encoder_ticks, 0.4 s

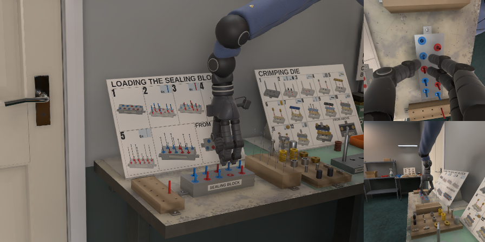R joints 118 24 -125 103 -64 26 25, 739 -100 80, -11 0 -99, -78 63 9, 13, tips 0 -18 177, 15 17 178, -15 16 178. Torso joints 569. Base. Camera 167 1181 559, 47 -84 -26, -87 -50 3
3394,2317,631,3223,1320,2343,2331,13,0,-18,177,15,17,178,-15,16,178,569,0,0,2048

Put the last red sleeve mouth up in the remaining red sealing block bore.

3390,2235,655,3153,1317,2380,2321,13,0,-18,177,15,18,178,-15,17,178,569,0,0,2048
